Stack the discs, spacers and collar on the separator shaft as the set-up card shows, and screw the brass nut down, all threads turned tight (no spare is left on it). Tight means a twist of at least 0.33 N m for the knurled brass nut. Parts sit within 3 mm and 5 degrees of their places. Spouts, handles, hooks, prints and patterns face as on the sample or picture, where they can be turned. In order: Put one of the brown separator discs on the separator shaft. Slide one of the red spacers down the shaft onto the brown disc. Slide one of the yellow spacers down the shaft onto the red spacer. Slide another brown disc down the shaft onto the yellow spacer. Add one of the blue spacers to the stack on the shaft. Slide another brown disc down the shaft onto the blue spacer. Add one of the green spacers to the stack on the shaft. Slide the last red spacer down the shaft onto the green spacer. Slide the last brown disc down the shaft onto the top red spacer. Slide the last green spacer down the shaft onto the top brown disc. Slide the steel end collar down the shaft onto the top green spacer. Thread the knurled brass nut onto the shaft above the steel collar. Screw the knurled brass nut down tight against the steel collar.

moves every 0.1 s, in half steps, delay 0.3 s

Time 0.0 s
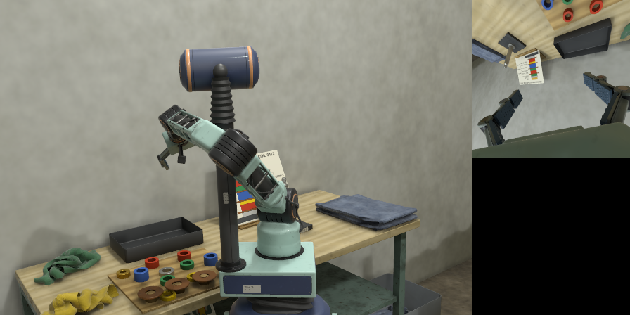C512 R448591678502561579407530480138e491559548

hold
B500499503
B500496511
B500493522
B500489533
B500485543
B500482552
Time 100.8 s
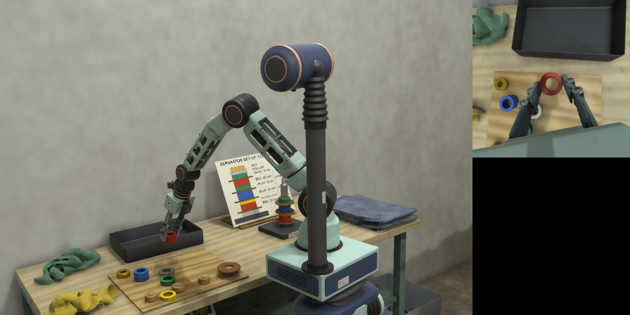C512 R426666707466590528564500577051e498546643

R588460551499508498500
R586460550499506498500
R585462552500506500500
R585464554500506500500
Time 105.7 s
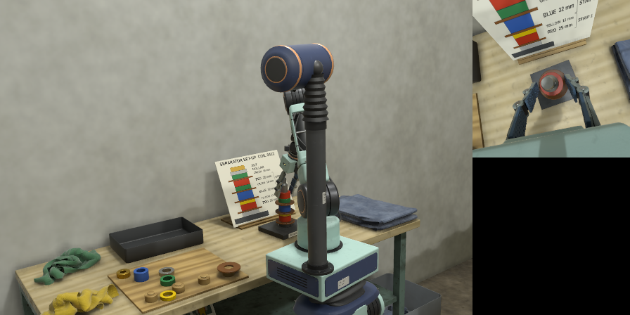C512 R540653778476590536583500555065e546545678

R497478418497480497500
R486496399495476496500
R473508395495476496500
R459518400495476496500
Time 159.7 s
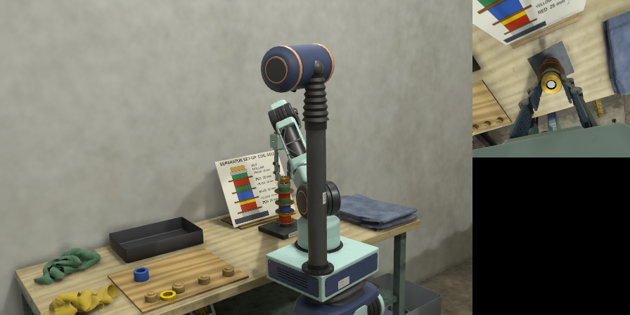C512 R539636780499600499592501539048e535562693

R496498501501610498500
R496498501501610498500
R496498501501608498500
R496498501501608498500
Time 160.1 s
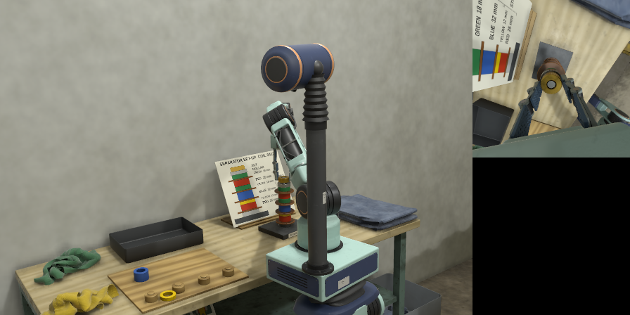C512 R539636780499600500591501460048e530563693

R496498501500608500500e480518505
R496498501500610500500
R496498501500610500500
R496498501500610500500
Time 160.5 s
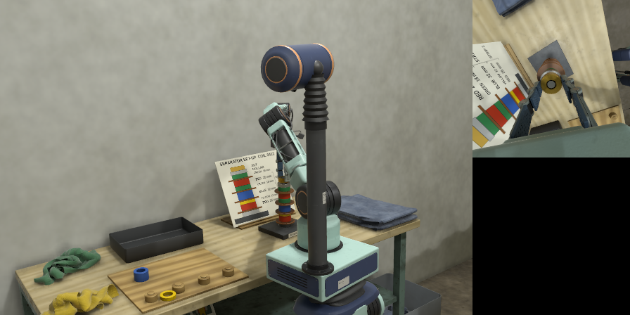C512 R539636780500600501533501405048e527565692

R496498501500608500500
R496498501500608500500
R496498501500610500500
R496496501502610501500
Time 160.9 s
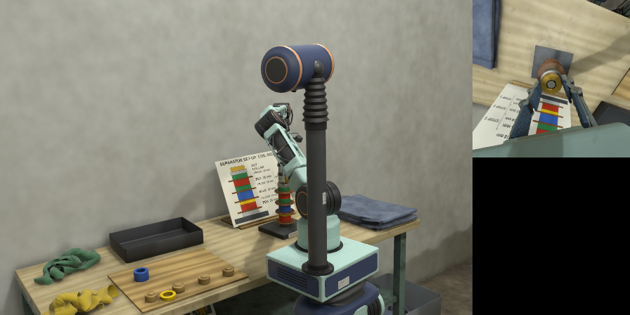C512 R539636780500600500452500412048e524568693

R496496501502600501500e485514502
R496496501502562501500
R496496501500522500500
hold
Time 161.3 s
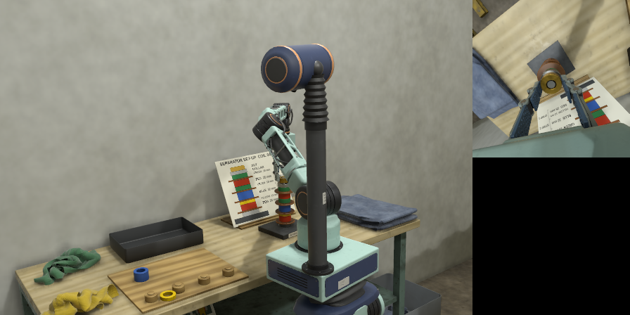C512 R539636780500600500403500475048e522570694

hold
R498500499500500500500
hold
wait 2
R500500500500500500500
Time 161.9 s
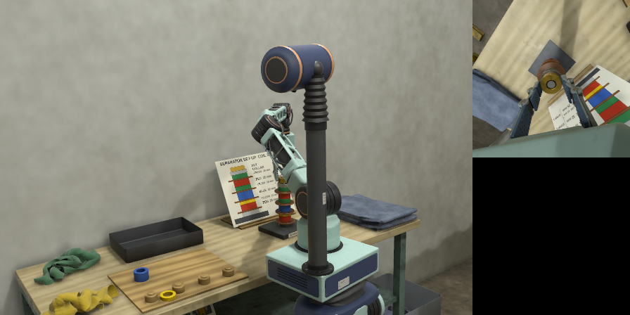C512 R539636780500600500400499494048e520572694

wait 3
R500500500500500500511
R498500499
R498498501500498500500
R498498501
hold
R500500500500470500500
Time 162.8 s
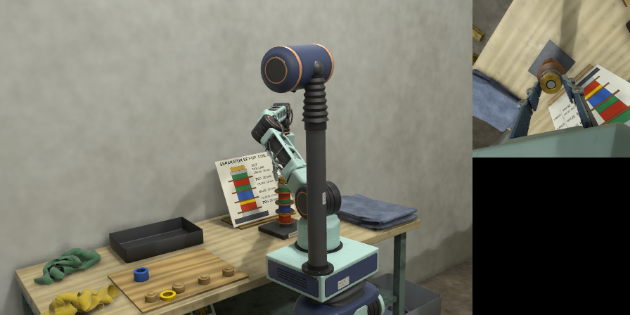C512 R539636780499600500400499494057e520572694

R500500500500426500500
R500500500500398500500
R500500500500390500500
R500500500500390500500e507488496
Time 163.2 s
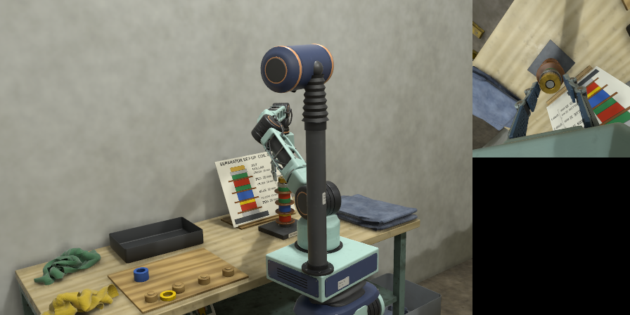C512 R539636780500600500401499484059e521572694

R500500500500390500500
R500500500500388500500
R502500501499390502500
R502500499498390499500
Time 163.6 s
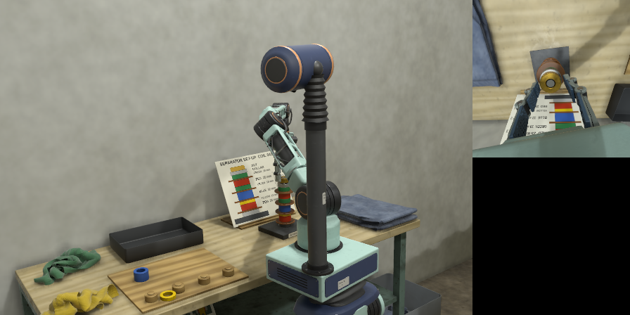C512 R539636780500600500442500419059e523569694

R500500500500390500500e509492498
R498500499500390500500
R500500500500390500500
R500500500498388499500
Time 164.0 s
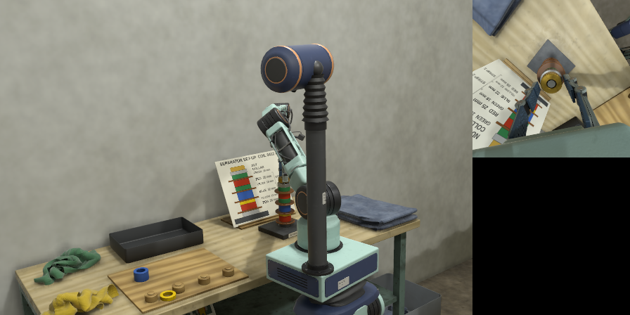C512 R539636780500600500522500402059e526566693

R500500500498390499500
R500500500500390500500
R500500500499390502500
R500498500498390501500e513498499
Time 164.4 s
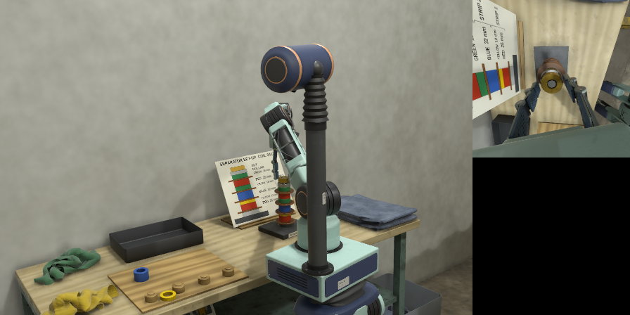C512 R539636780500600500587500451059e529564692

R500500500500390500500
R500502500500390500500
R501500498500390500500
R499500502500390500500
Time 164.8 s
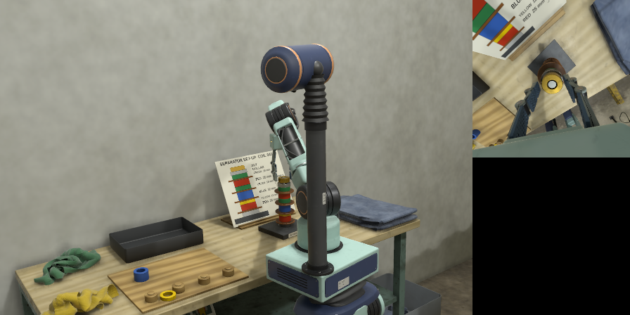C512 R539636780499600500595500531059e533562692

R500500500500390500500
R502500501500390500500
R500500500498390499500
R500500500500390500500
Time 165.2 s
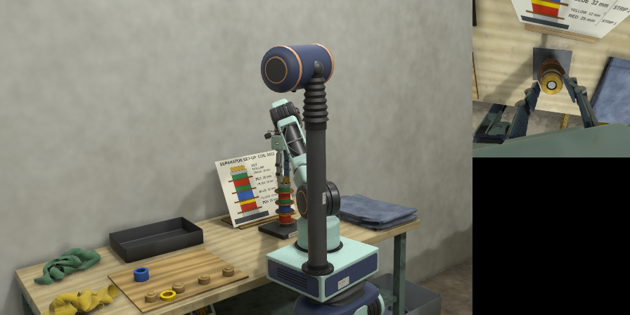C512 R539636780499600500541500591059e536561692

R500500500500390500500e511496499
R500498500500390500500
R498500499500390500500
R500500500500418500500
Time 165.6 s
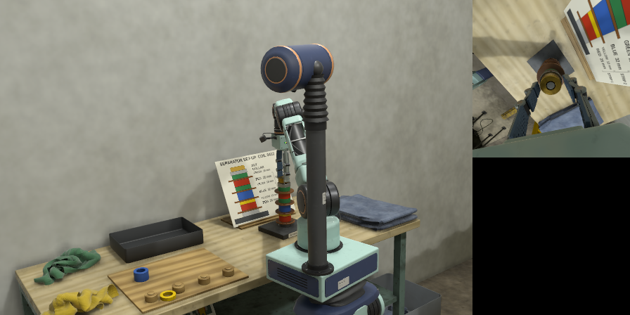C512 R539636780500600500460500591059e541560692

R500500500500464500500
R500500500500492500500
R500502500500500500479
hold
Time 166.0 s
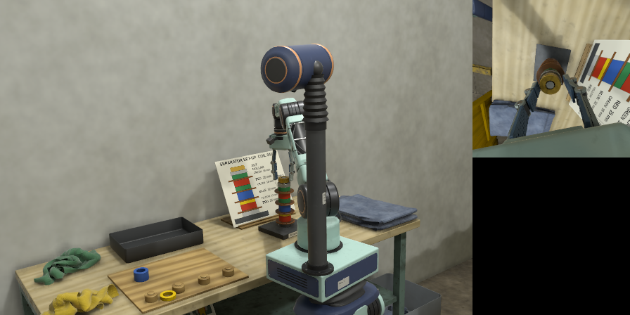C512 R539636780500600500408500539059e543559692

hold
R496500501
hold
hold
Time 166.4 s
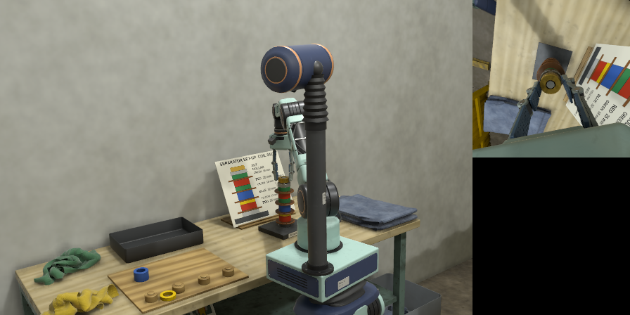C512 R539636780500600500407500536048e544559692

R496500501499546502500
R496500501499592502500
R496500501502608501500
R496500501502612501500
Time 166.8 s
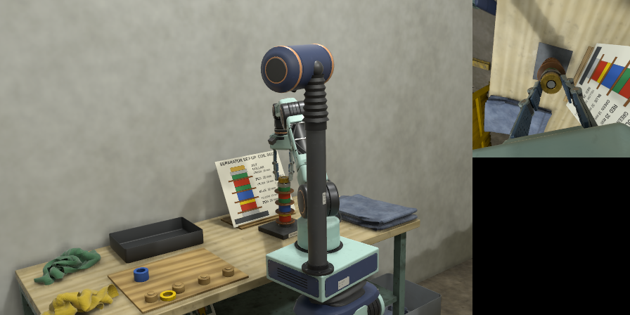C512 R539636780500600500407500536047e544559692

R496500501502614501500
R496500501502612501500e475504499
R496500501502610501500
R496500501502612501500
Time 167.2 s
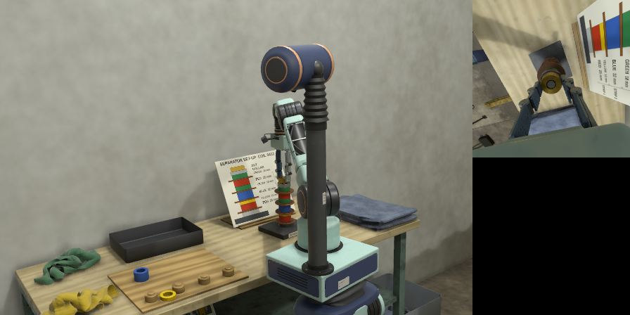C512 R539636780500600500456500590047e541560692

R496500501502612499500
R496500501502612499500
R496500501502612499500
R496500501502610499500
